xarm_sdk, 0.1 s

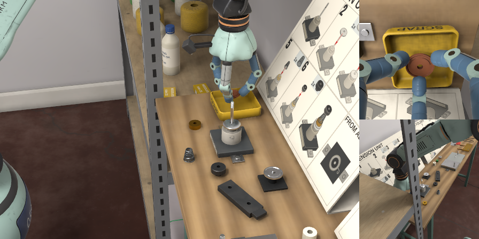R 487 79 46, 0 0 -100, 50 86 0, 29, tips 0 -21 147, 20 12 147, -19 11 146. Camera 222 -965 703, 12 82 -56, 99 -16 -3
arm.set_servo_cartesian([487.5, 79.0, 45.6, 179.9, 0.1, 149.7])
arm.set_gripper_position(172)
arm.move_thumb(0.0, -21.4, 146.7)
arm.move_index(20.1, 12.2, 146.7)
arm.move_middle(-19.1, 11.2, 146.2)

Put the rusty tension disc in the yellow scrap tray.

arm.set_servo_cartesian([488.5, 78.8, 28.7, 179.7, 0.3, 149.7])
arm.set_gripper_position(85)
arm.move_thumb(0.0, -15.7, 144.3)
arm.move_index(13.8, 7.6, 144.0)
arm.move_middle(-13.3, 7.4, 144.0)
